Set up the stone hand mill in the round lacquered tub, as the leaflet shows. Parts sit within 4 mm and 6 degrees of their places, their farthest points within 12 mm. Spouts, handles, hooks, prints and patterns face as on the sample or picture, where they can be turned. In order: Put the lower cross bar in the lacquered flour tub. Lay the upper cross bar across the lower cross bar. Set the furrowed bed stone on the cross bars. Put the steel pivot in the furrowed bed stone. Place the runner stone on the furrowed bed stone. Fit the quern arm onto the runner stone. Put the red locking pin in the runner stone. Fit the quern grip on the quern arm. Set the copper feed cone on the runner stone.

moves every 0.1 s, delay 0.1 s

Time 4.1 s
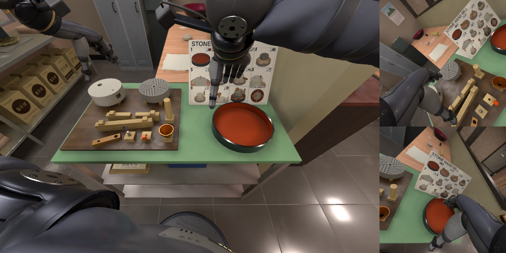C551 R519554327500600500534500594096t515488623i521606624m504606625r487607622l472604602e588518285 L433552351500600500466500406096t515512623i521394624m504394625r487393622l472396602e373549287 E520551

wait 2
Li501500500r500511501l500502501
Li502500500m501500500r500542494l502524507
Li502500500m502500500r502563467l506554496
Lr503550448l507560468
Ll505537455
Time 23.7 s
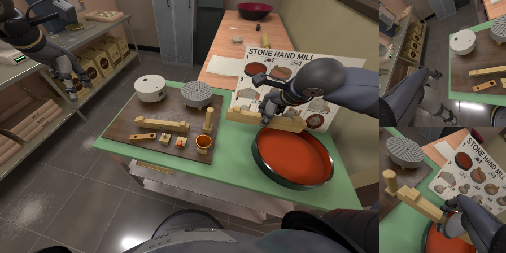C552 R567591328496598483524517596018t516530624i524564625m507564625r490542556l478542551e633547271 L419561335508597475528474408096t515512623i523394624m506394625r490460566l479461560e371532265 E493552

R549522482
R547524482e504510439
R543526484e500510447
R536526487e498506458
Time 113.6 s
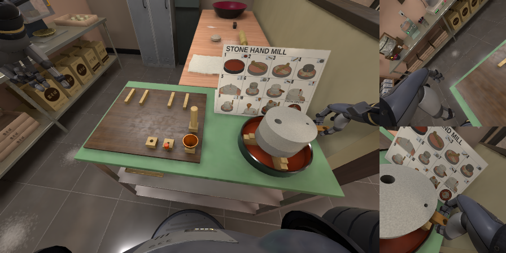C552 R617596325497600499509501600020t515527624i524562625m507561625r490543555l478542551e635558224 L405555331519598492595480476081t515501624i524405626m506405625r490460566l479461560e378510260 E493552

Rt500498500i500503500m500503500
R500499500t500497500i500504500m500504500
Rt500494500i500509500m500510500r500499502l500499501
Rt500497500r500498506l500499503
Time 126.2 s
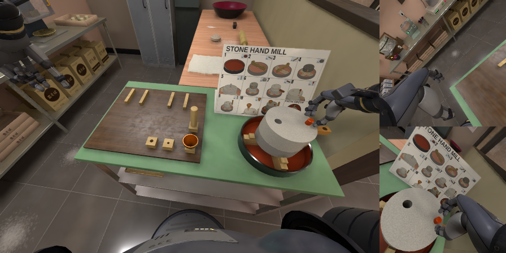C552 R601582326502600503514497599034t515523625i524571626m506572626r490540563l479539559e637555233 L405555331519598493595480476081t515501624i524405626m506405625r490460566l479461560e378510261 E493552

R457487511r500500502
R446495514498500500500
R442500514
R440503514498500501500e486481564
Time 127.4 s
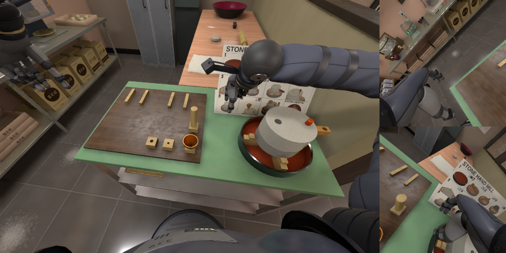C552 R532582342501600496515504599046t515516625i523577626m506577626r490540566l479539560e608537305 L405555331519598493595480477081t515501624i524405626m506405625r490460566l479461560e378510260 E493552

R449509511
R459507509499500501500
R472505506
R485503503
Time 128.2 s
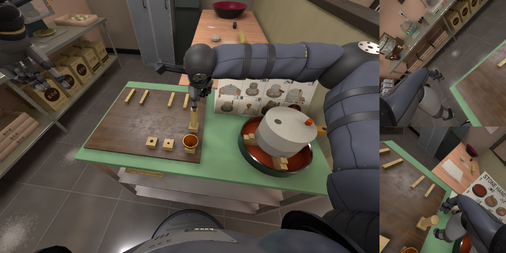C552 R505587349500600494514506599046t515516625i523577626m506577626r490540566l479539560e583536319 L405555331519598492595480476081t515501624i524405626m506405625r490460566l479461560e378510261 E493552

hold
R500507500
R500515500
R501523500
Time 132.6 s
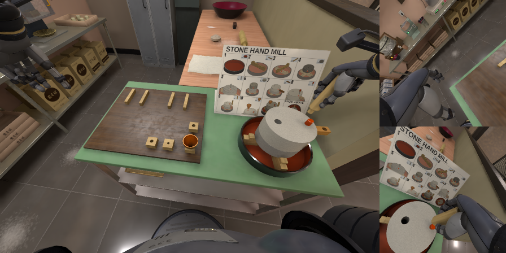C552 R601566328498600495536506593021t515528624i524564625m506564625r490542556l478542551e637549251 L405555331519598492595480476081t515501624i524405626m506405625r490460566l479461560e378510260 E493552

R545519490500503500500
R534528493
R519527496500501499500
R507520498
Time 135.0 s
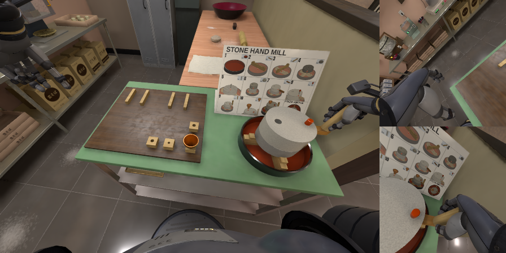C552 R621589325496600497539504592021t515527624i524563624m506563624r490542556l478542551e637559229 L406555332519598493595480476081t515501624i524405626m506405625r490460566l479461560e379510261 E493552

R501519499
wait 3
Rt501509498i500497499m500497499
R501518499t500499500i500499500m500499500
Rt500499500i500502500m500501500
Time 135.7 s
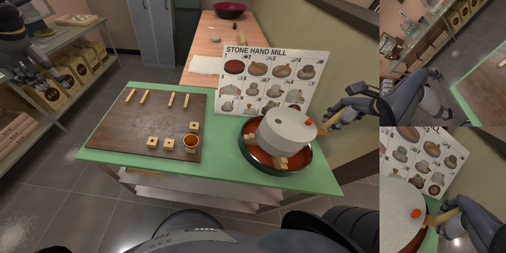C552 R621589325497600497539504592022t514525624i524562624m506562624r490542556l478542551e637558229 L406555332519598493595480476081t515501624i524405626m506405625r490460566l479461560e379510261 E493552

R501516499t500498500i500503500m500503500
R502509498t500498500i500505500m500504500
R502503498t501494500i500508501m500510501r500499502l500499501
R502502499t501494500i500508501r500497503l501497503
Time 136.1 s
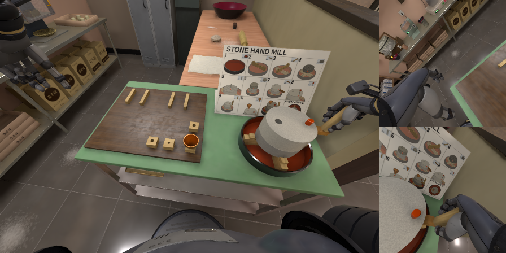C552 R620589325496600496539505592029t514522624i524566624m506566625r490542556l478542551e637558229 L405555331519598493595480476081t515501624i524405626m506405625r490460566l479461560e379510261 E493552

Rt501495500i500506501r500499506l500499504
Rm501503500r500499504l500499503
Ri500502500r500500503l500501504
Rr500500502l501499504
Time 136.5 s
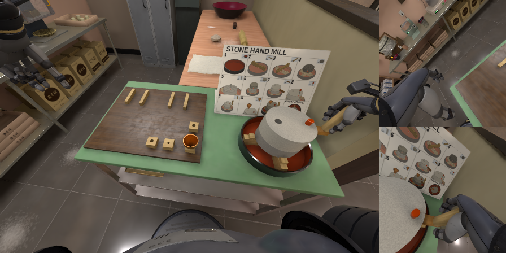C552 R620589325496600496539506592043t515516624i524573625m506574625r490540562l478540555e636558229 L405555331519598493595480476081t515501624i524405626m506405625r490460566l479461560e379510261 E493552

R501502499t500501500r500500502l501499504
R501494499r500500502
R501484500r500500502
R500468500t500502500r500500502e502501511
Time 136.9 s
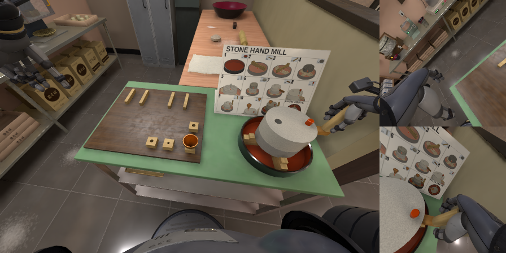C552 R620587324496600495539506592043t515516624i524574625m507575625r490540564l479539559e636558229 L405555331519598492595480476081t515501624i524405626m506405625r490460566l479461560e378510260 E493552

R499456500e502498519
R499452500t500502500e503495521
R498456501t500497500i500505500m500505500
R490469503t499488500i500513500m500513500
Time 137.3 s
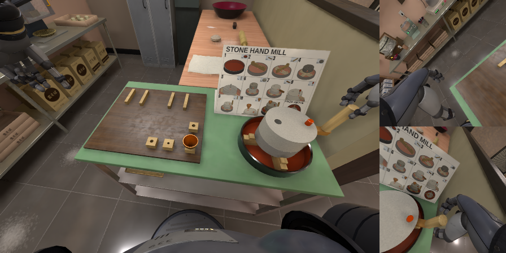C552 R620568324496600495539506592042t516518624i524575625m507575625r490540566l479539560e637557236 L405555331519598492595480477081t515501624i524405626m506405625r490460566l479461560e378509260 E493552

R480482507t499483500i500518500m500517500
R466496511t500486500i500513500
R452506514500500499500
R444513514501500499500
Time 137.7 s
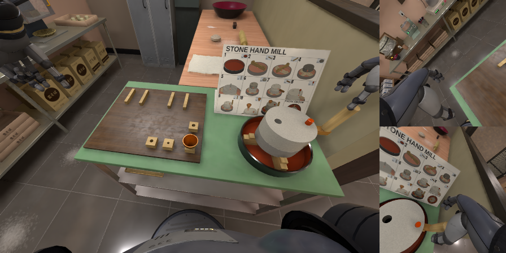C552 R608562328496600495539506592076t515502625i524593626m507592625r490540566l479539560e637552246 L405555331519598493595480476081t515501624i524405626m506405625r490460566l479461560e378510261 E493552

R442517513
R442520510501500500500
R442521508
R442522505501500500500e485485545
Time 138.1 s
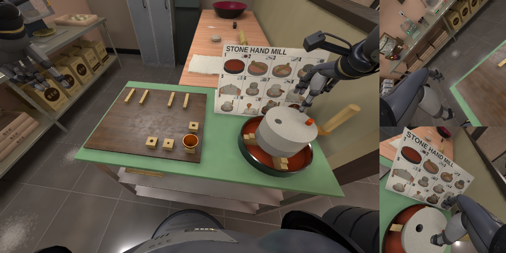C552 R583570333497600497539504592078t515500625i524593625m507593625r490540566l479539560e635546261 L405555331519598493595480476081t515501624i524405626m506405625r490460566l479461560e378509260 E493552

R442522503e480485548
R443522501501500500500e474488551
R443523498e467491553
R443523496500500500500e459492554
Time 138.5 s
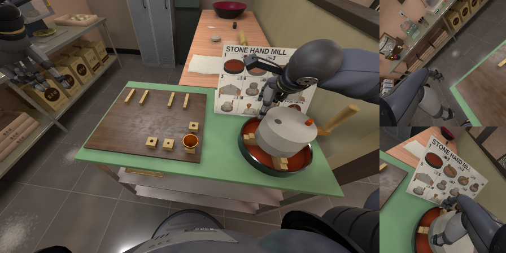C552 R560579334498600498539503592078t515500625i524593625m507593625r490540566l479539560e626540283 L405555331519598492595480477081t515501624i524405626m506405625r490460566l479461560e378510260 E493552

R443523494501500499500
R443524491e448494549
R443524489e441484542
R443523487e435479536
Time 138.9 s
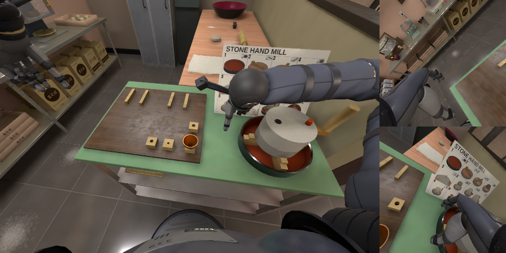C552 R532591331500600499539501592078t515500625i524593625m507593625r490540566l479539560e606537307 L405555331519598492595480477081t515501624i524405626m506405625r490460566l479461560e378510260 E493552

R445523486501500500500e430481529
R450522485e434491522
R457518485e441494514
R468514488500500500500e455496508
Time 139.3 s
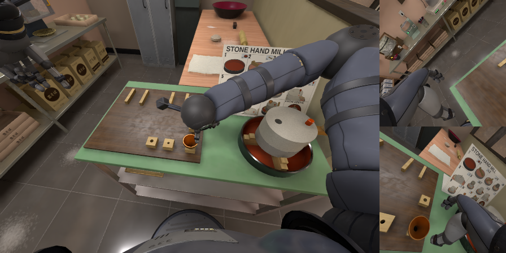C552 R509601325500600500539500592078t515500625i524593625m507593625r490540566l479539560e577530320 L405555331519598492595480477081t515501624i524405626m506405625r490460566l479461560e379510260 E493552

R480509493
R491504496
hold
R500500500
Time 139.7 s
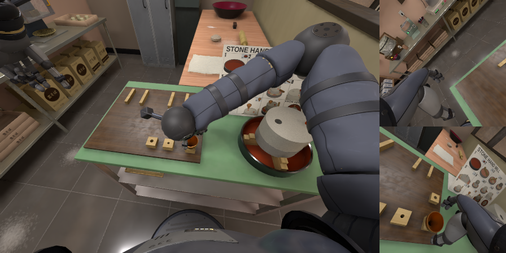C552 R501604322501600500539500592078t515500625i524593625m507593625r490540566l479539560e562530323 L405555331519598492595480476081t515501624i524405626m506405625r490460566l479461560e378510260 E493552

hold
hold
hold
hold
R501504500
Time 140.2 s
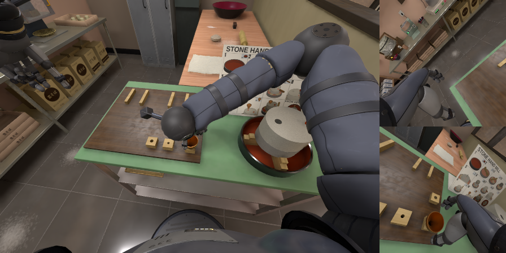C552 R501604322500600500539500592078t515500625i524593625m507593625r490540566l479539560e562530323 L405555331519598492595480476081t515501624i524405626m506405625r490460566l479461560e378510260 E493552

R501509500
R500514500
R500516500t500503500i500496500m500496500
R500514500t500504500i500495500m500495500
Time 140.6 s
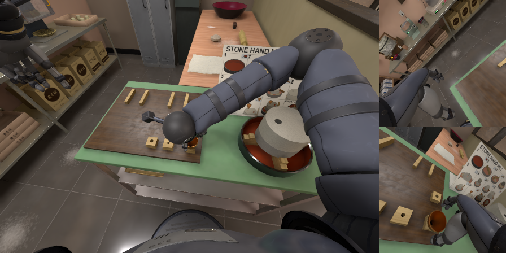C552 R501609322500600500539500592078t515500625i524593625m507593625r490540566l479539560e562532323 L405555331519598492595480476081t515501624i524405626m506405625r490460566l479461560e378510260 E493552

R500511500t500504500m500495500
R500506500t500504500i500495500m500495500
Rt500504500i500495500m500495500
R500500500t500504500i500495500m500495500
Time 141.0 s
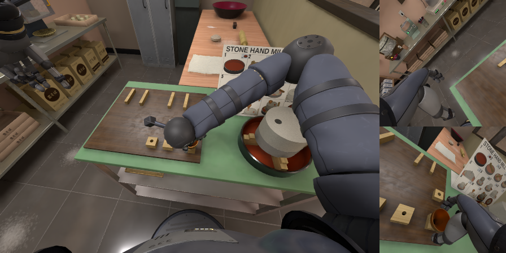C552 R501612322500600500539500592068t515504625i524587625m507587625r490540566l479539560e561535324 L405555331519598492595480476081t515501624i524405626m506405625r490460566l479461560e378510260 E493552

Rt500504500i500495500m500495500
Rt500504500i500495500m500495500
Rt500504500i500495500m500495500
Rt500504500i500495500m499500500
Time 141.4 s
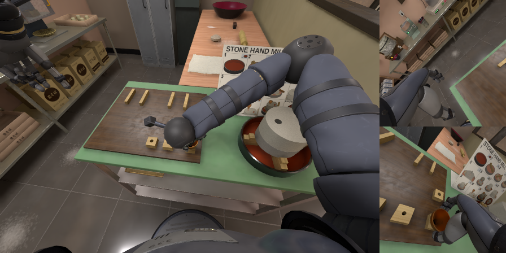C552 R501613322500600500539500592056t515510625i524580625m507581626r490540566l479539560e561535324 L405555331519598492595480476081t515501624i524405626m506405625r490460566l479461560e378510260 E493552

Rt499500500i500499500m500499500
Rt500504500i500498500m500497499
Rt500509500i499496500m500495499r500500498l500500498
Rt501512499i499494499m500494499r500500497l501500497
Rr500500497
Rt501512499i500493499m500493499r500500497l501501497
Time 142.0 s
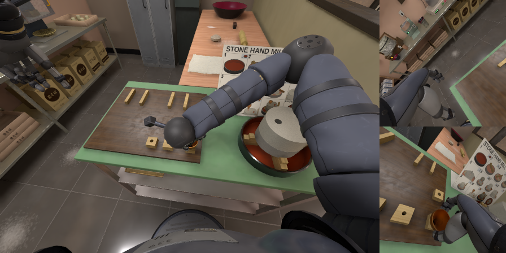C552 R501612322500600500539500592053t515511625i524579625m506579625r490540563l479539557e561535324 L405555331519598492595480476081t515501624i524405626m506405625r490460566l479461560e378510260 E493552

Rr500500497
R500498500r500500497l500500498
R500492500r500500497l500500498
R500483500
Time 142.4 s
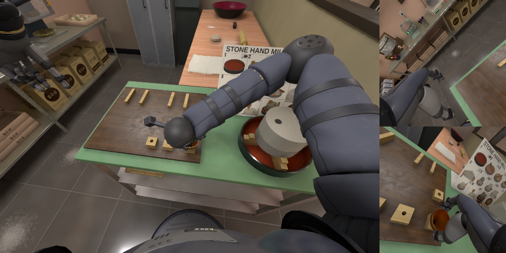C552 R501612322500600500539500592052t515511625i524578625m506579625r490540560l479540555e561535324 L405555331519598492595480476081t515501624i524405626m506405625r490460566l479461560e378510260 E493552

R503470502r500501498l500501498
R508460505500498500500
R519458512500496500500
R530461518500494500500r499501499l500501499
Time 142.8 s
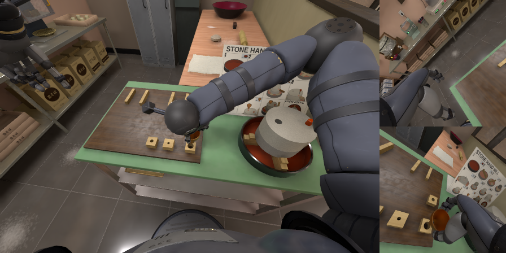C552 R503598324500600500537500593052t516511625i524578625m506579626r491540558l479541552e566528322 L405555331519598492595480476081t515501624i524405626m506405625r490460566l479461560e379510260 E493552

R538466520500492500500
R543471519500491500500
R545475517500491500500r500501499l500501499
R547478514500490500500
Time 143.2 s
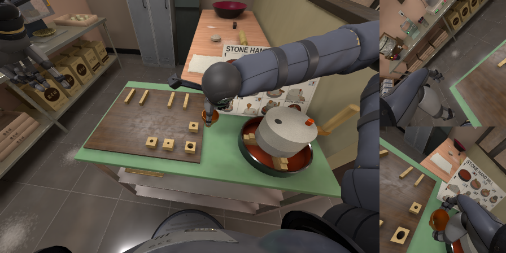C552 R521584333500600500526500597052t516511625i524578625m506579626r490541557l478541552e590522312 L405555331519598492595480476081t515501624i524405626m506405625r490460566l479461560e378510260 E493552

R550481510500490500500e558509456
R552483506501490500500
R552485501501490500500
R553487496500490499500
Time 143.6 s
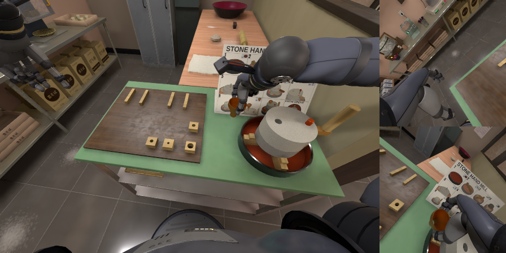C552 R543576337500600500511500599052t516511625i524578625m506579626r490542556l478542551e616526293 L405555331519598492595480476081t515501624i524405626m506405625r490460566l479461560e378510260 E493552

R553489492500490499500
R552492489500490500500
R548495487500491500500
R542498487500493499500
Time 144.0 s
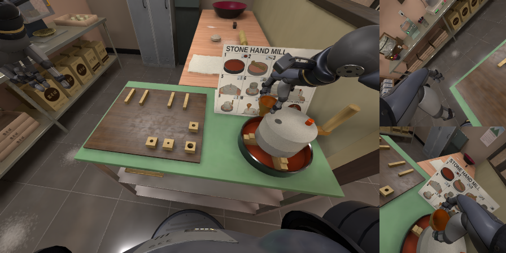C552 R566572333499600500495500600052t516511625i524578625m506579626r490542556l478542551e633540268 L405555331519598492595480476081t515501624i524405626m506405625r490460566l479461560e378510260 E493552

R529502489500495499500
R517505493500496500500
R507504497
R502501499
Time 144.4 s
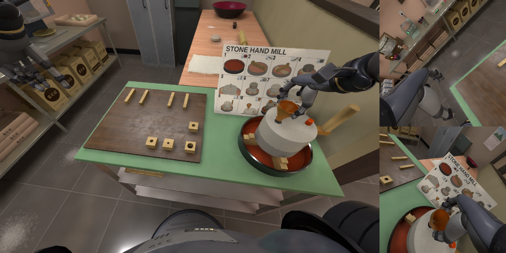C552 R577574329500600500488499599052t516511625i524578625m506579626r490542556l478542551e637551253 L405555331519598492595480477081t515501624i524405626m506405625r490460566l479461560e378510260 E493552

hold
hold
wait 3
R500504501499500498500
R500510501499500497500
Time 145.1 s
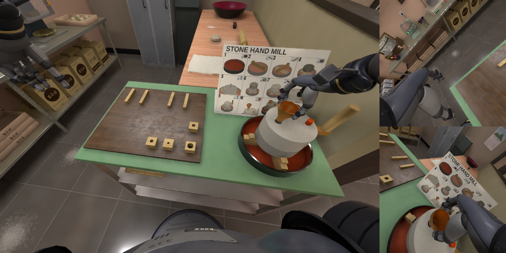C552 R578574329500600500488500599052t516511625i524578625m506579626r490542556l478542551e637551252 L405555331519598492595480476081t515501624i524405626m506405625r490460566l479461560e378510260 E493552

R499513501
R499512500
R500511499
R500509499
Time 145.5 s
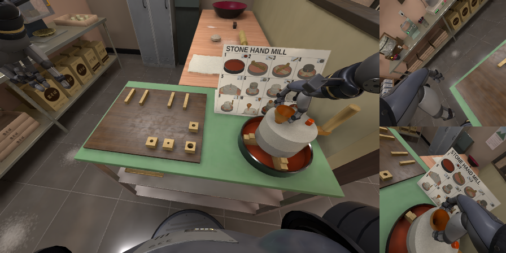C552 R578579329502600499488501599052t516511625i524578625m506579626r490542556l478542551e637551252 L405555331519598492595480476081t515501624i524405626m506405625r490460566l479461560e378510260 E493552

R500505500
hold
hold
hold
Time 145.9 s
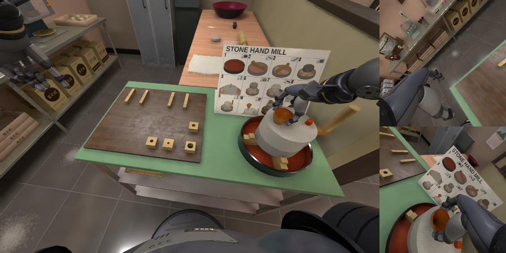C552 R578582329502600499488501599054t515509625i524578625m506579626r490542556l478542551e637552251 L405555331519598492595480476081t515501624i524405626m506405625r490460566l479461560e378510260 E493552

hold
Rt500506500i499497500m500497500
Rt499500500i500499500m500499500
R500499500t500499500i500502500m500502500
Rt500498500i500503500m500503500
Rt500497500i500504500m500504500
Rt500493500i500509500m500509500r500499502l500499501
Ri500509500r500497503l501498505
Rt500498500i500506500r500499506l500499503
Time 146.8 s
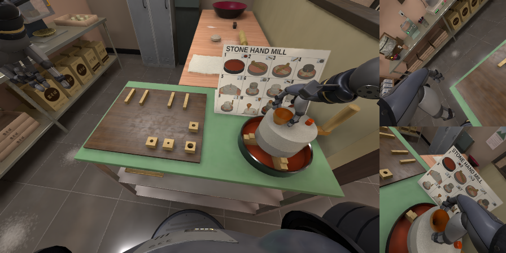C552 R578582329502600499488501599067t515504625i524586626m506586626r490541557l478542552e637552251 L405555331519598492595480476081t515501624i524405626m506405625r490460566l479461560e378510260 E493552

R500498500r500500504l501498505
R500492500r500500503l500499504
R501484499r500500502
R505475495r500500502l500500502
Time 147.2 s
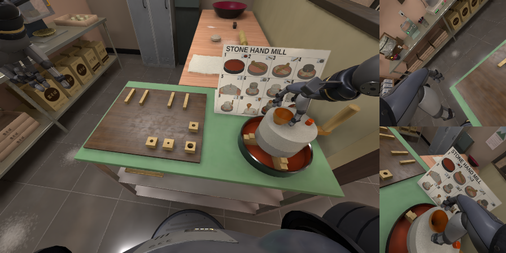C552 R578579329502600499488501599071t515504625i524590626m506589626r490540562l478539558e637551252 L405555331519598492595480476081t515501624i524405626m506405625r490460566l479461560e378510260 E493552

R510468490r500500502
R519463482r500500502
R527462476r500500502l501500501e500513487
R528467475
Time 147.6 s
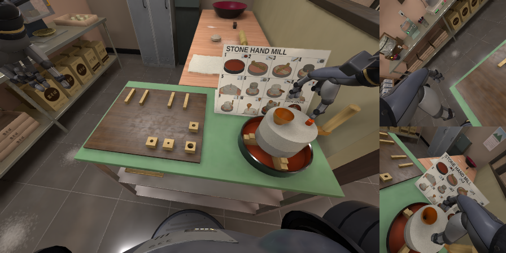C552 R584565323502600500488501599071t515504625i524590626m506589626r490540565l478539559e637552250 L405555331519598492595480476081t515501624i524405626m506405625r490460566l479461560e378510260 E493552

R525473477
R518481483
R512487489
R506494494
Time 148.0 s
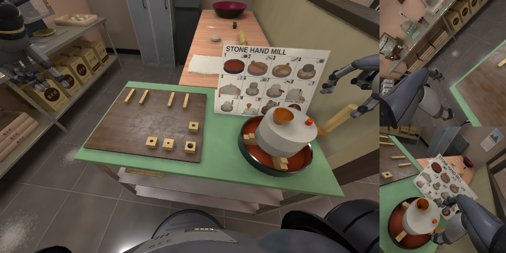C552 R594554314502600500488500599071t515504625i524590626m506589626r490540566l479539560e637557246 L405555331519598492595480476081t515501624i524405626m506405625r490460566l479461560e378510260 E493552

hold
R500500500
hold
hold
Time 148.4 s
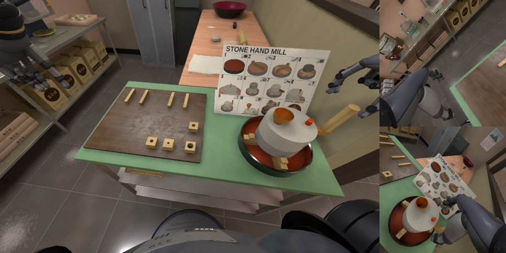C552 R595553313502600499488501599071t515504625i524590626m506589626r490540566l479539560e637557245 L405555331519598492595480476081t515501624i524405626m506405625r490460566l479461560e378510260 E493552

hold
hold
hold
hold
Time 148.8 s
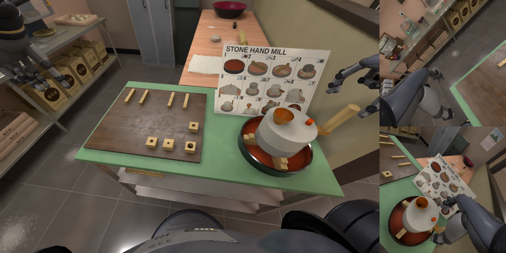C552 R595553313502600499488501599071t515504625i524590626m506589626r490540566l479539560e637557245 L405555331519598492595480476081t515501624i524405626m506405625r490460566l479461560e378510260 E493552

done
